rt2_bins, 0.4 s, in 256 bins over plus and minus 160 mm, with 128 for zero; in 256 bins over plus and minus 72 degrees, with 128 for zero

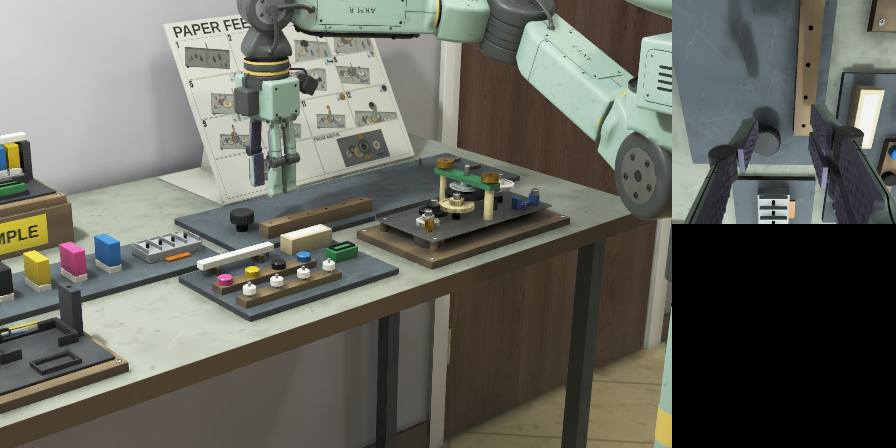R 728 242 87, -2 0 -100, -100 -2 2, 45. Base. Camera -505 1156 570, 72 -61 -34, -64 -77 1

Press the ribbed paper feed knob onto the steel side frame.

0 141 153 117 128 128 133 159 128 128 128
